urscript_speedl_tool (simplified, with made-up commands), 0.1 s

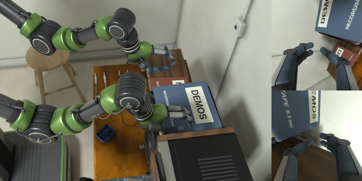R 144 768 460, 86 51 9, 49 -85 17, 17, tips 0 -18 145, 12 17 146, -12 17 146. L 111 769 703, 86 51 3, -50 85 -17, 18, tips 0 18 146, 12 -17 147, -12 -17 147. Camera 1291, 0 79 61, 100 0 0

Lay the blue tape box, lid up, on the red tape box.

right: speedl(in_tool([-0.022, -0.004, 0.001, 0.00, 0.00, 0.00]), a=5)
right: rq_move(220)
right: set_thumb([0.000, 0.000, 0.000])
right: set_index([0.000, 0.000, 0.000])
right: set_middle([0.000, 0.000, 0.000])
left: speedl(in_tool([0.026, 0.007, -0.002, 0.00, 0.00, 0.00]), a=5)
left: rq_move(219)
left: set_thumb([0.000, 0.000, 0.000])
left: set_index([0.000, 0.000, 0.000])
left: set_middle([0.000, 0.000, 0.000])
